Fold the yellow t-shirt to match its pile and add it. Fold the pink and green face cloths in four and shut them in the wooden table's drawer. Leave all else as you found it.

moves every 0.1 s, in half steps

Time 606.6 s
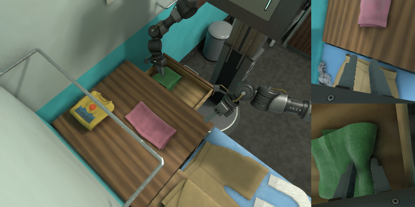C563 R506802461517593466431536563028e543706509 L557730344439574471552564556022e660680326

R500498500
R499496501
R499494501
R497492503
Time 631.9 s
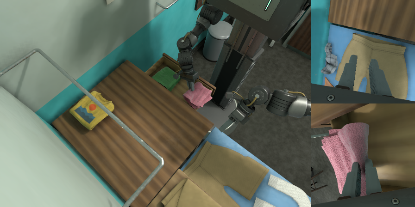C563 R552782416525587458435547560009e576706496 L572725330446576463552564556022e671670320

R478528520
R478526520499500499500
R478526520499500499500
R478526520497500497500
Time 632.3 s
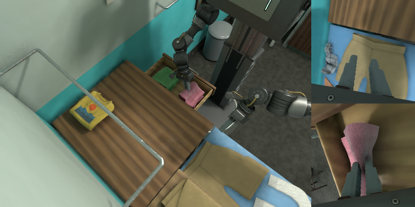C563 R548788421526587457436548559009e571707497 L572725330446576463552564556022e671670320

R479526519
R479524519
R479522519499500499500
R481520517
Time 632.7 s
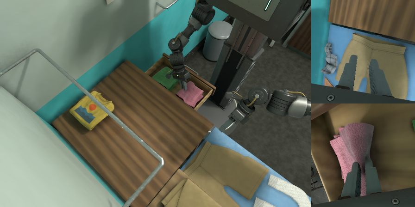C563 R543793425527586456436550559009e566708498 L572725330446576463552564556022e671670320

R481518517
R482518516
R482516516
R482516516
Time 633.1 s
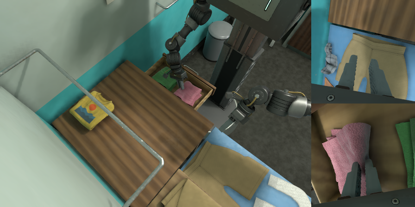C563 R539797428527586456436550558009e561708498 L572725330446576463552564556022e671670320

R484514515
R488512514
R492508510
hold
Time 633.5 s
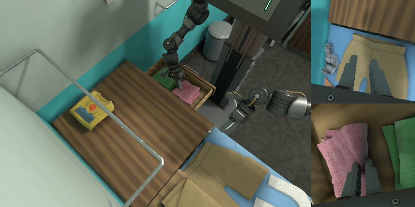C563 R537800431527586456436550558009e558709499 L572725331446576463552564556022e671670320

hold
hold
R499502501
R497504503
R497506503
